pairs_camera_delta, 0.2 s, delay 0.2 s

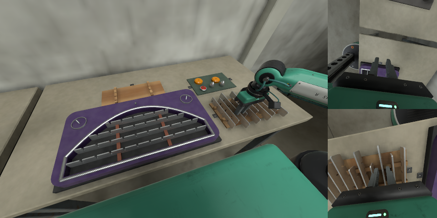R 361 12 572, 0 64 77, -95 23 -19, 22. L -566 54 265, 0 64 77, -29 -74 61, 22. Base. Head -17 50. Camera 1345, 0 -64 -77

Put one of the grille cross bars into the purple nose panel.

R: position x=+0 y=+9 z=+11 rotation rx=+0.1 ry=+0.0 rz=+0.0 | L: position x=+0 y=+0 z=+0 rotation rx=+0.0 ry=+0.1 rz=+0.0 | base forward=+0 left=+0 turn_left=+0.0
